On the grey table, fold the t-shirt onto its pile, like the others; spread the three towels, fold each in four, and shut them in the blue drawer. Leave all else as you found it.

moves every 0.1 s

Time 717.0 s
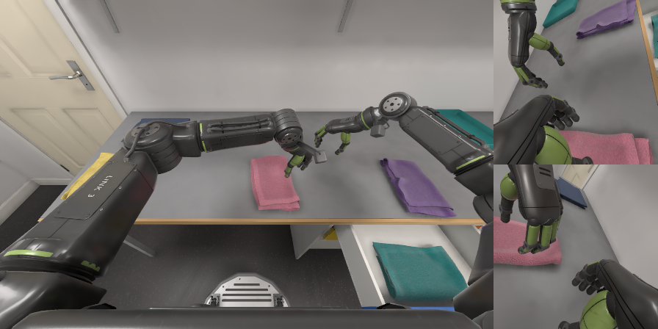C549 R575606362499600500419499559057t515511624i521583625m504583625r488583622l473585609e616565280 L539611340490599493420488441057t515489624i521418625m504418626r488416622l473415609e449560314 E500549

R522492488499514499500 L487500518500483499500
R522493488499514500500 L488501519501483500500
R522493488500514500500 L488502518501482500500
R520493488500514500500 L488503518500482500500
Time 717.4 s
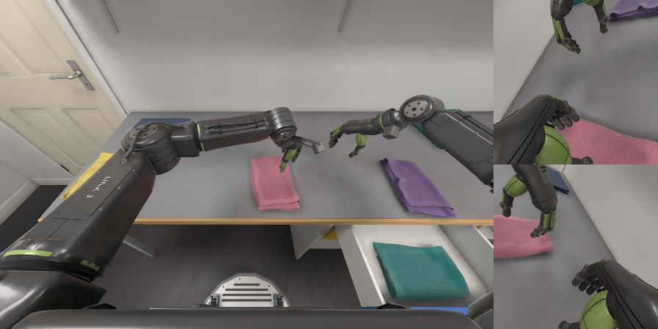C549 R586604357500600500434500575057t515511624i521583625m504583625r488583622l473585609e622562270 L534612349493599491439489421057t515489624i521418625m504418626r488416622l473415609e447561313 E500549

R519493489500514500500 L487504519500482500500
R517494489500513500500 L488506519501483500500
R516495489500513500500 L489507519501483500500
R514495489500513500500 L490507519501484499500
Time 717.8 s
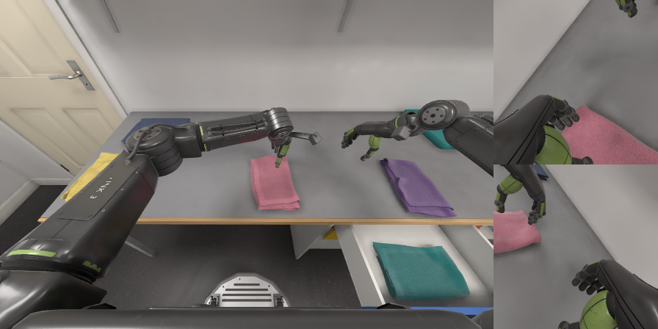C549 R593602353499600500451500587057t515511624i521583625m504583625r488583622l473585609e626560261 L529616358495599490462489408057t515489624i521418625m504418626r488416622l473415609e449562313 E500549

R513495490500512500500 L490507518501484499500
R511496491500511500500 L490507517500485500500
R509497491500511500500 L491508516500486500500
R507497491500510500500 L492508516501487500500
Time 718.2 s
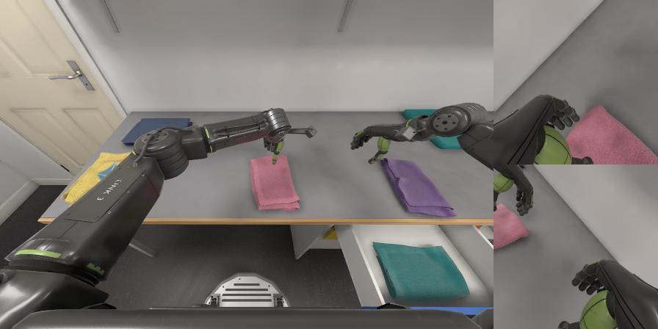C549 R598601349499600500467500595057t515511624i521583625m504583625r488583622l473585609e628558255 L526620366498599490484490402057t515489624i521418625m504418626r488416622l473415609e452564313 E500549

R506497492500509499500 L493508515501488500500
R504498493500509499500 L494508513501489500500
R502499494500508500500 L494507511501490500500
R501499496 L496503506
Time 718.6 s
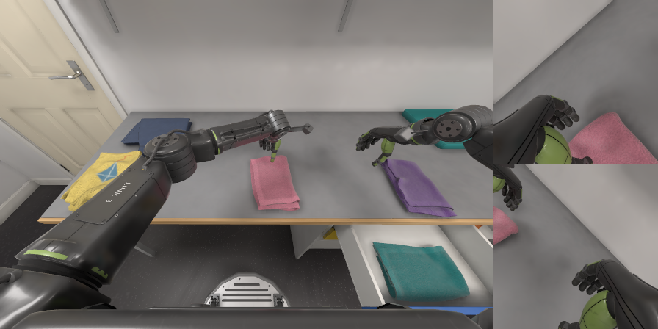C549 R600600347500600500479499598057t515511624i521583625m504583625r488583622l473585609e629556251 L524623372500600490500490400057t515489624i521418625m504418626r488416622l473415609e456565312 E500549

hold
R499498499 L499499499500500500500
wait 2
L499504500
L499510501e506501499
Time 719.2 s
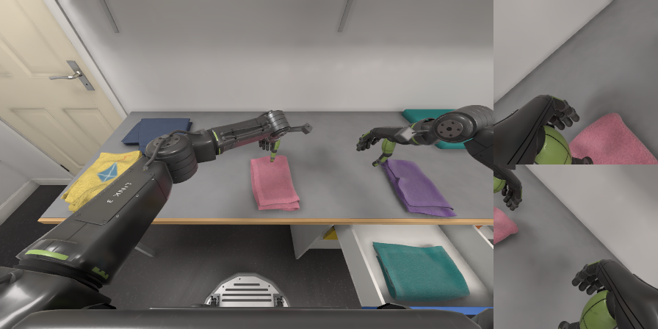C549 R601600347500600500479500598057t515511624i521583625m504583625r488583622l473585609e629556251 L523624372499600490500490400057t515489624i521418625m504418626r488416622l473415609e457566312 E500549

L499513500e505504498
L498512500
L498512499
L498510500
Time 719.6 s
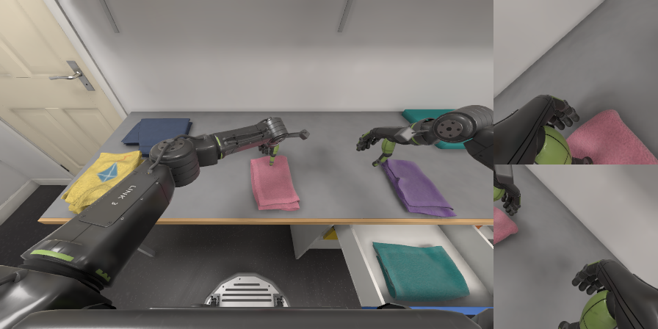C549 R601600347500600500479500598057t515511624i521583625m504583625r488583622l473585609e629556251 L523630372499600490500490400057t515489624i521418625m504418626r488416622l473415609e458568311 E500549

L499509499
L499508499
L499506499
L499505499
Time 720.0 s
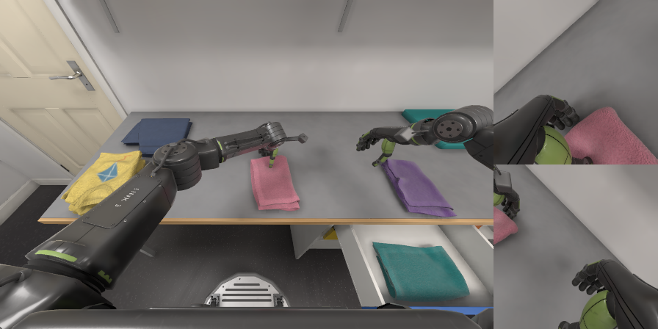C549 R600600347500600500479500598057t515511624i521583625m504583625r488583622l473585609e629556251 L523634373500600490500490400057t515489624i521418625m504418626r488416622l473415609e459571310 E500549

L499504499
R499499499 L499503498
hold
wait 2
L499502497t500495500i500505500m500505500r500505500l500505500
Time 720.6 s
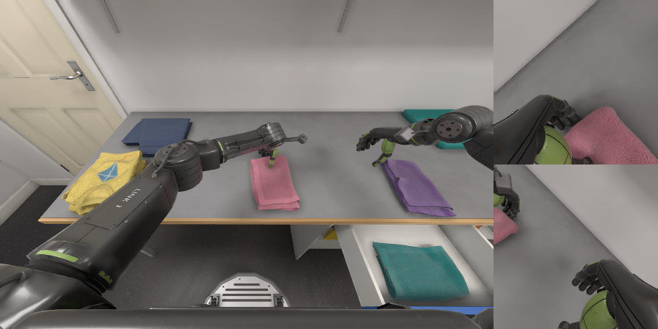C548 R601600347500600500479500598057t515511624i521583625m504583625r488583622l473585609e629556251 L523635373500599490500490401057t515489624i521418625m504418626r488416622l473415609e459571310 E500549

L499503496500500500500
L499503496t501495500i500505500m500505500r500505500l500504500
L499502496500500500500t501495500i500505500m500506500r500505500l500504500
L498503496i500505500m500506500r500505500l500505500
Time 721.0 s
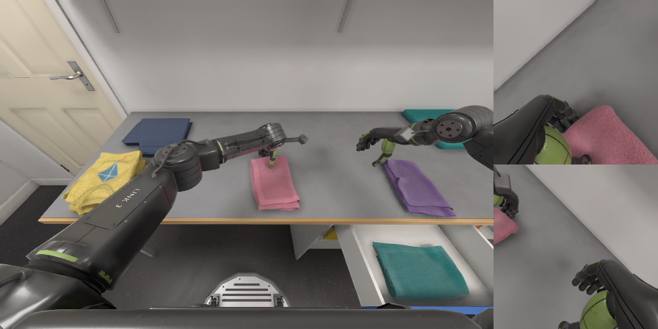C548 R601600347500600500479500598057t515511624i521583625m504583625r488583622l473585609e629556251 L523635372500599489500489401047t514485624i521424625m504424626r488422622l473420609e459571310 E500549

L498503496500500500500t501501501i500505500m500506500r500505500
L499503495i500505500m500506500r500505500l500505500
L499503495499500500500i500505500m500506500r500505500l500505500
L499503495i500505500m500506500r500505500l500505500
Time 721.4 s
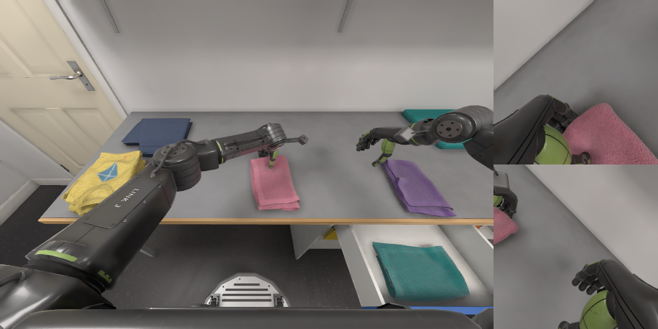C549 R601600347500600500479500598057t515511624i521583625m504583625r488583622l473585609e629556251 L523635371500599488500488401037t514482624i521430625m504431626r488429622l473427609e458571310 E500549

L499503494499500500500i500505500m500506500r500505500l500505500
L499503494498500500500i500505500m500506500r500505500l500505500
L499503494i500505500m500506499r500505500l500505500
L499503494499500500500i500506500m500507499r500505500l500505500
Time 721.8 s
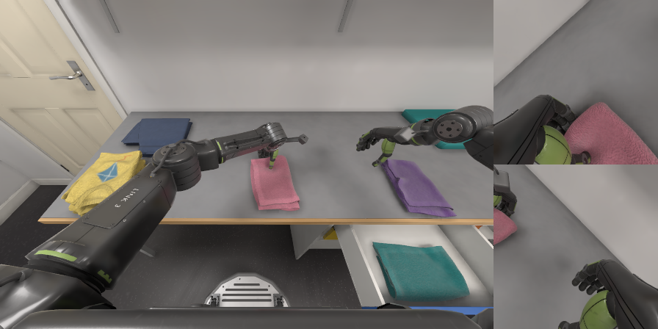C549 R601600347500600500479500598057t515511624i521583625m504583625r488583622l473585609e629556251 L523635370500599486500486401031t515482624i521435626m504438626r488435622l472433609e458571310 E500549

L499503494499500500500i500506500m500506500r500505500l500505500
L499503494i500506500m500505500r500505500l500505500
L499502494t500504500i500507500m500506500r500505500l500505500
L499502494i500507499m500506499r500505500l500505500
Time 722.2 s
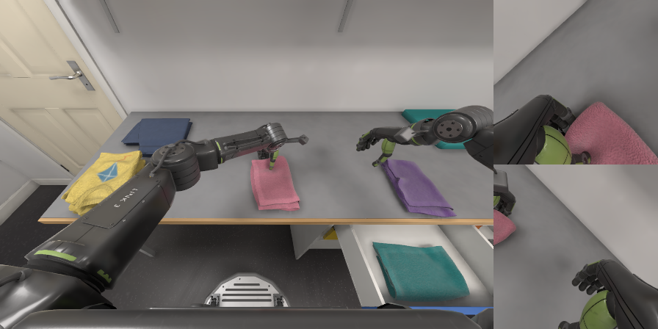C549 R601600347500600500479500598057t515511624i521583625m504583625r488583622l473585609e629556251 L523635368500599485500485401024t515482624i521442626m504444626r488441622l472439609e458571310 E500549

L499502494i500507499m500506499r500506500l500506500
L499502494499500500500i500507499m500506499r500506500l500506500
L499502494m500506499r500506500l500506500
Li500506499m501504500r500506500l501506500
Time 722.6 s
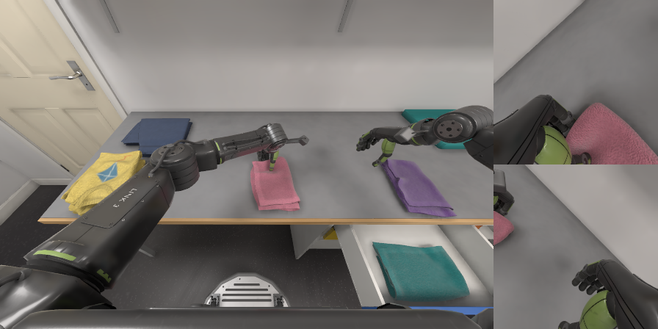C549 R601600347500600500479500598057t515511624i521583625m504583625r488583622l473585609e629556251 L523635367500599484500484401019t515484624i521449626m503451625r487448622l472446609e457571310 E500549

Lt501486499i499505498m501502499r500506500
Lt503467492i498514494m501506496
Lt505452482i497521489m501511493
Lt506451478i498523487m501513493r500501499
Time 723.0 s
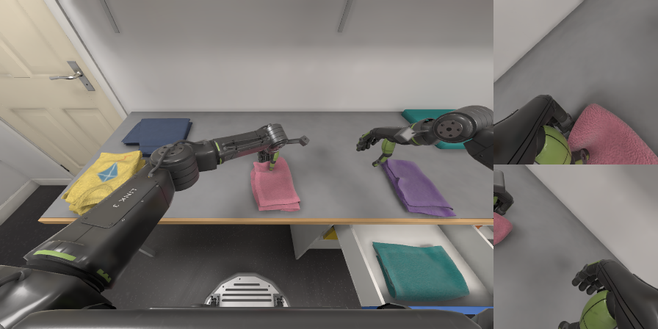C548 R601600347500600500479499598057t515511624i521583625m504583625r488583622l473585609e629556251 L524635367500599484500484401009t514476624i519453624m504453625r487452623l473451609e457571311 E500549

Lt507454479i499523487
Lt506455479i497524487
Lt506454479
Lt506453477
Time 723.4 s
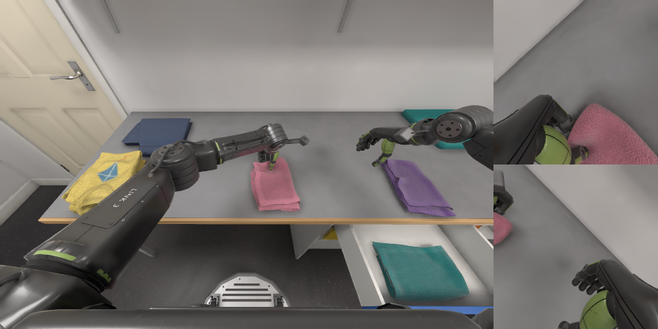C548 R601600347500600500479500598057t515511624i521583625m504583625r488583622l473585609e629557252 L524635367500599484500484401006t515475624i521454624m504453625r487452622l473451609e457571311 E500549

Lt506452477
L498502499
L498500499501500500500
L498497499502500500500m501513492
L498493498
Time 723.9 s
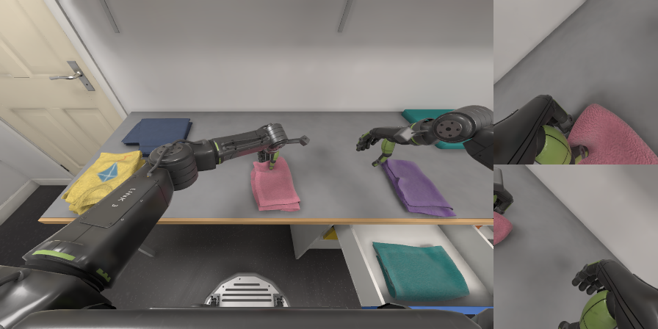C549 R601600347500600500479500598057t515511624i521583625m504583625r488583622l473585609e629556251 L524634366500599485499485401006t515474624i521454624m504453626r487452622l473451609e456571311 E500549

L498490497502500500500
L499487497503500500500e497490503
L499485496t506453477e498490503
L499482495502500500500
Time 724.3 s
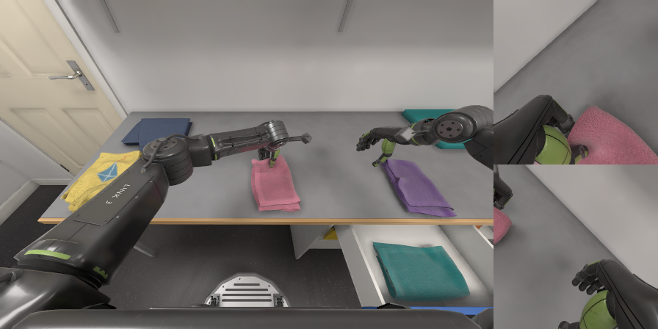C549 R601600347500600500479500598057t515511624i521583625m504583625r488583622l473585609e629556251 L523628365500599488500488401005t515473624i521454624m504453626r487452622l473451609e454568312 E500549

L499481494502500500500
L499479493502500500500
L499478491502500500500
L499477489502500500500
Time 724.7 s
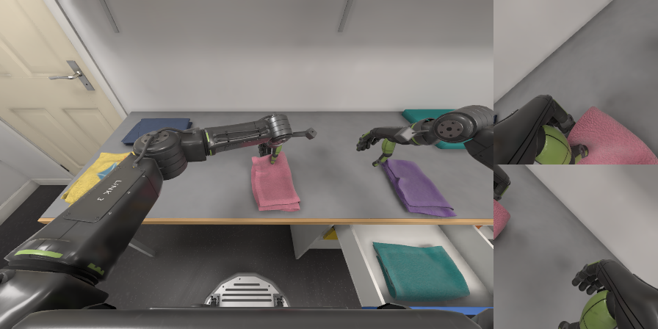C549 R601600347500600500479500598057t515511624i521583625m504583625r488583622l473585609e629556251 L523619362500600492500492400005t515473624i521453625m504452626r487452622l473451609e451564313 E500549

L499477488
L499477488501500500500
L499477488502500500500
L499479488e497488501
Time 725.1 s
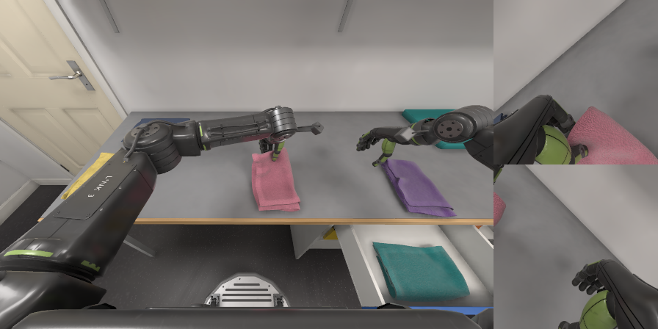C549 R601600347500600500479500598057t515511624i521583625m504583625r488583622l473585609e629556251 L523610357500600494500494400005t515473624i521453625m504452626r487452622l473451609e448560314 E500549

L499482490e499488501
L499489494500500500500
hold
hold
L499499499
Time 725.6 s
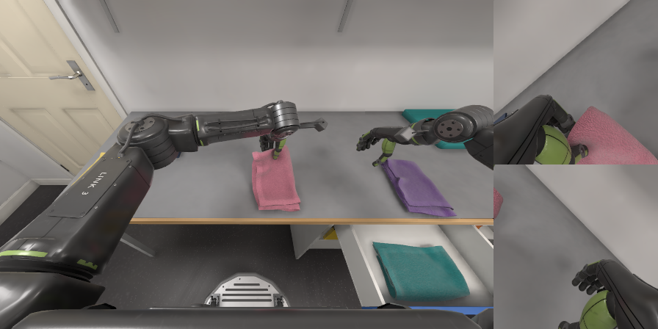C549 R601600347500600500479500598057t515511624i521583625m504583625r488583622l473585609e629556251 L523606356500600495500495400005t515472624i521453625m504452626r487452622l473451609e448557314 E500549

hold
hold
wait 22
R499497498500499500500 L499493495501500500500
R498495497500498500500 L500488491
